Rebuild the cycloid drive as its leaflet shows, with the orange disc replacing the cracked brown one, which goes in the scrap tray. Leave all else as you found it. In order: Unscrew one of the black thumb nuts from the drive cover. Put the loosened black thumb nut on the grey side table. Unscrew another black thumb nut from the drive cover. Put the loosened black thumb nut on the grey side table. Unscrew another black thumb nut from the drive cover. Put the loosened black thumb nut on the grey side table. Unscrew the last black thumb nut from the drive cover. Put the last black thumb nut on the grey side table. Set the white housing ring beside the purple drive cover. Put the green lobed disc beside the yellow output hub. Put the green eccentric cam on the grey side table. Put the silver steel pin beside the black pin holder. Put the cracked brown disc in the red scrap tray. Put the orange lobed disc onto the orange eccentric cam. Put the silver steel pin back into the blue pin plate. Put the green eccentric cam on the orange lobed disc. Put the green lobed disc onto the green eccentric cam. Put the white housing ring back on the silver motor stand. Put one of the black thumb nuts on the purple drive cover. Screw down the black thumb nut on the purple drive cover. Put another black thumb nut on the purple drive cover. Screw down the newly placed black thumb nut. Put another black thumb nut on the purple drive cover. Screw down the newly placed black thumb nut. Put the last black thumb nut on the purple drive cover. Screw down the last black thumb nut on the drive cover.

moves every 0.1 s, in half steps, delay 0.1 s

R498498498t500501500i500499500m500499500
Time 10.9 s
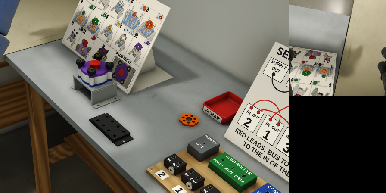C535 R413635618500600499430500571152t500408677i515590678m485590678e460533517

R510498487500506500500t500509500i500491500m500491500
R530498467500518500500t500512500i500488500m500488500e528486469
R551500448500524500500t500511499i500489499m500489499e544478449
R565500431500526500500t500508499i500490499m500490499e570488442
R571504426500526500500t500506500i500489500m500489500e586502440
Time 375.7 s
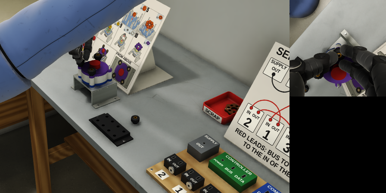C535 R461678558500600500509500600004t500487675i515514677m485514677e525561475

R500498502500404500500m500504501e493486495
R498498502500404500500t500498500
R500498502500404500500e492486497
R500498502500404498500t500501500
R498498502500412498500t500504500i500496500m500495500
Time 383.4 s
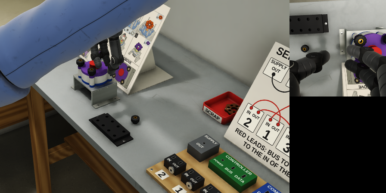C535 R485675539500600501441499581028t500474676i515525678m485525679e529554447

R570544440498426498500e531538429
R565554445498426498500e536556440
R556560452498426498500e532554450
R539562464500424498500e524546467
R523558479500426498500e516532488
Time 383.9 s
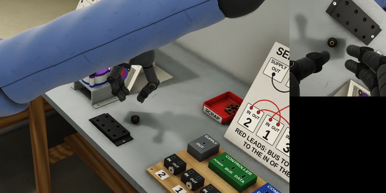C535 R503690524499600500403499523028t500474676i515525678m485525679e537565428

R509548491500438498500
R500532498500456498500
R498514500500478498500
hold
hold
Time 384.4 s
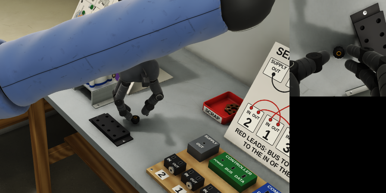C535 R506699522499600500402499481028t500474676i515525678m485525679e540570428

hold
R498514502
R498530504
R500530502
R498518500
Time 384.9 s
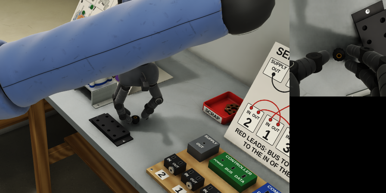C535 R506704522500600500402499481028t500474676i515525678m485525679e541572430

R496508500
hold
hold
Rt500505500i500495500m500494500
hold
Rt500505500i500495500m500494499
